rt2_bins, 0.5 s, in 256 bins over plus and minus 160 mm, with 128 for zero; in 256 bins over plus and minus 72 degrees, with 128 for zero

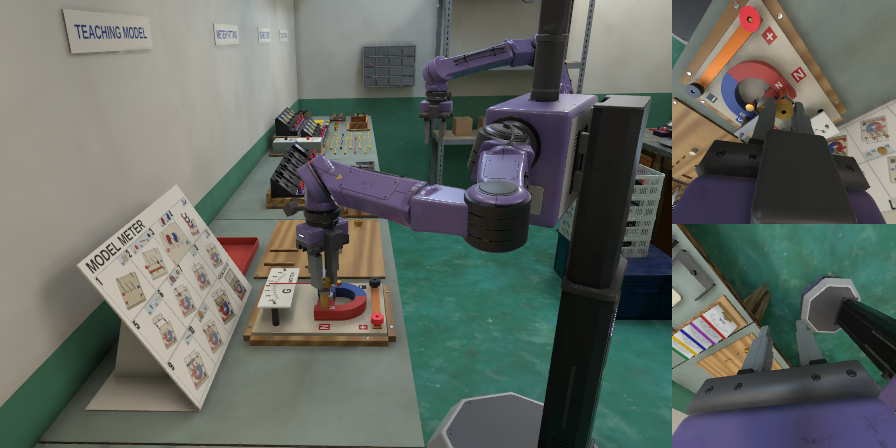R 421 -245 244, 0 0 -100, -97 -22 0, 35. L 318 501 102, 0 0 -100, 31 95 0, 26. Base. Camera -219 1217 558, 54 -77 -35, -82 -57 -2

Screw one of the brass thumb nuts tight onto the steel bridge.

0 128 128 128 128 128 128 161 128 128 129 128 128 147 144 128 128 128
